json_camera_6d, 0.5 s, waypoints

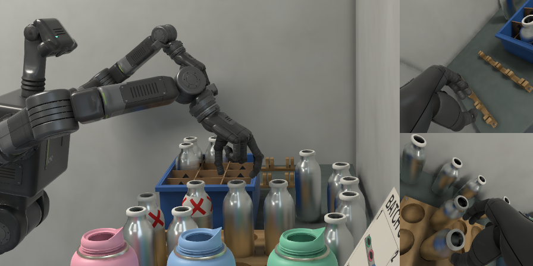R 84 84 1489, 5 98 21, 92 3 -38, 63, tips 15 8 125, 24 86 125, 6 86 125, -10 40 66, -21 39 60. L -21 -138 2234, 5 98 20, -92 -3 39, 26, tips 15 -27 124, 21 -68 126, 4 -67 125, -9 -33 67, -20 -33 62. Base. Camera 1384, -5 -98 -21
{"right": {"position": [0.084, 0.084, 1.489], "rotation": [0.382, -0.212, 0.899, 0.923, 0.032, -0.385], "gripper": 0.063, "thumb": [0.015, 0.008, 0.125], "index": [0.024, 0.086, 0.125], "middle": [0.006, 0.086, 0.125], "ring": [-0.010, 0.040, 0.066], "little": [-0.021, 0.039, 0.060]}, "left": {"position": [-0.021, -0.138, 2.234], "rotation": [-0.387, 0.208, -0.899, -0.921, -0.033, 0.389], "gripper": 0.026, "thumb": [0.015, -0.027, 0.124], "index": [0.021, -0.068, 0.126], "middle": [0.004, -0.067, 0.125], "ring": [-0.009, -0.033, 0.067], "little": [-0.020, -0.033, 0.062]}, "base": [0.000, 0.000, 0.000]}

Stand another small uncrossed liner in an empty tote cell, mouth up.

{"right": {"position": [0.086, 0.123, 1.497], "rotation": [0.383, -0.212, 0.899, 0.922, 0.034, -0.384], "gripper": 0.046, "thumb": [0.015, 0.015, 0.125], "index": [0.024, 0.075, 0.125], "middle": [0.006, 0.075, 0.125], "ring": [-0.010, 0.040, 0.066], "little": [-0.021, 0.039, 0.060]}, "left": {"position": [-0.021, -0.137, 2.233], "rotation": [-0.387, 0.208, -0.898, -0.921, -0.033, 0.389], "gripper": 0.025, "thumb": [0.016, -0.028, 0.124], "index": [0.021, -0.068, 0.126], "middle": [0.004, -0.066, 0.124], "ring": [-0.010, -0.033, 0.068], "little": [-0.020, -0.034, 0.063]}, "base": [0.000, 0.000, 0.000]}
